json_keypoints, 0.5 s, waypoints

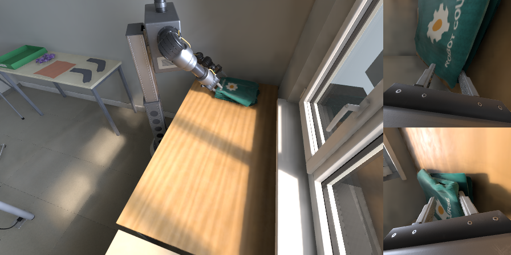R 436 45 73, 69 -39 -62, -53 31 -79, 55. L 526 204 72, 68 -39 -62, -54 31 -78, 55. Base. Camera 36 -1121 963, 9 66 -75, 99 -17 -3
{"right": {"points": [353.8, 91.1, 147.1, 456.0, 33.1, 102.7, 416.4, 56.3, 43.9]}, "left": {"points": [445.0, 250.5, 147.0, 505.8, 215.4, 42.6, 546.7, 192.0, 101.6]}, "base": [0.0, 0.0, 0.000]}

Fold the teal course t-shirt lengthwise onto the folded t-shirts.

{"right": {"points": [363.0, 85.9, 146.4, 465.2, 27.9, 101.6, 425.1, 51.4, 42.6]}, "left": {"points": [454.8, 244.8, 146.2, 515.7, 209.7, 41.9, 556.5, 186.3, 100.9]}}
